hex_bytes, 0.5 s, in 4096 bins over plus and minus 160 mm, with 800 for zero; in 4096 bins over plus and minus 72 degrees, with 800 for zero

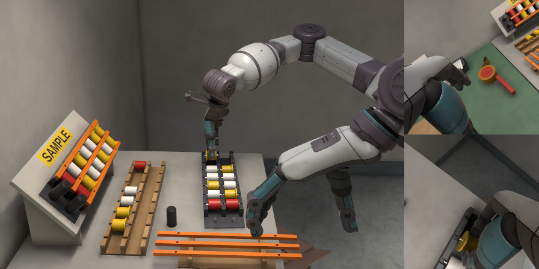R 34 659 1269, 1 92 -39, -2 39 92, 14, tips 21 34 153, 23 81 155, 9 55 79. L 157 391 525, 0 100 0, 100 0 -4, 119, tips 22 14 152, 30 -130 154, 6 -130 154. Base. Camera 726, 0 42 91, 100 0 0

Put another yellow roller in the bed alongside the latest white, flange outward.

80988D91B8017FC809FFF800800800800800800800800800800800800800800800000800800800800800800800800800800800800
